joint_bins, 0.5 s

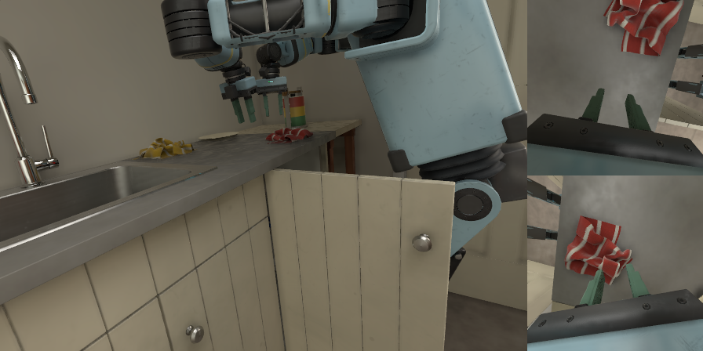R joints 121 25 -103 98 104 -76 -47, 466 -67 1014, -5 11 -99, 89 46 1, 39. L joints 108 37 -87 105 95 -82 -27, 465 111 1012, -2 -21 -98, -100 8 0, 38. Torso joints 466. Base. Camera -70 836 1064, 54 -80 -26, -84 -53 -12

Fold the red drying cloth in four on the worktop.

124 118 127 119 122 124 70 90 128 128 128 128 128 128 128 89 128 128 128 128
